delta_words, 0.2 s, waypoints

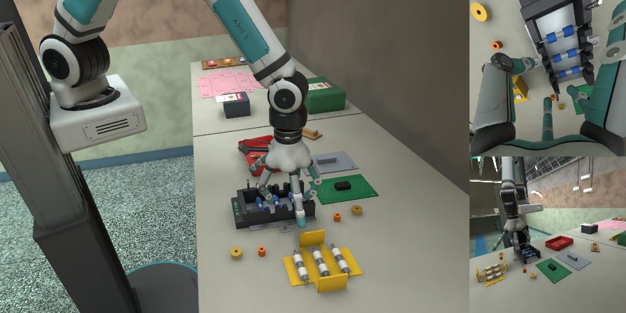R 86 461 567, 0 100 1, 92 0 40, 75, tips 0 -46 147, 113 -36 129, 27 37 147, -27 37 147, -113 -37 129. Base. Camera 555, -5 52 85, 100 9 0

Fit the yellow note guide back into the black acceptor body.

R right 13 up 3 near 25 ccw 10 open 21t500488500i500500500m507510500r493510500l500500500 B500500500
